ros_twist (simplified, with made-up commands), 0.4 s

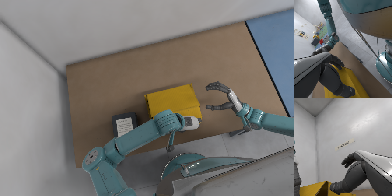R 382 -101 212, 29 95 -13, 76 -15 63, 67, tips 20 7 124, 21 89 125, 4 89 125. L 288 30 194, 11 13 -99, -1 99 13, 71, tips 15 -5 124, 21 -90 126, 5 -90 126. Base. Camera 131 133 1096, 34 2 -94, -22 -97 -10

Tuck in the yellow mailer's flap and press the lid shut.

right_twist: {linear: {x: 0.225, y: 0.037, z: -0.020}, angular: {x: -0.43, y: 0.06, z: 0.08}}
right_gripper: {position: 0.069}
right_thumb: {thumb_x: -0.003, thumb_y: 0.000, thumb_z: 0.000}
right_index: {index_x: 0.000, index_y: 0.000, index_z: 0.000}
right_middle: {middle_x: 0.000, middle_y: 0.000, middle_z: 0.000}
left_twist: {linear: {x: -0.001, y: 0.000, z: 0.002}, angular: {x: 0.00, y: 0.00, z: 0.00}}
left_gripper: {position: 0.071}
left_thumb: {thumb_x: 0.000, thumb_y: 0.000, thumb_z: 0.000}
left_index: {index_x: 0.000, index_y: 0.000, index_z: 0.000}
left_middle: {middle_x: -0.001, middle_y: 0.001, middle_z: -0.004}
cmd_vel: {linear: {x: 0.000, y: 0.000}, angular: {z: 0.000}}
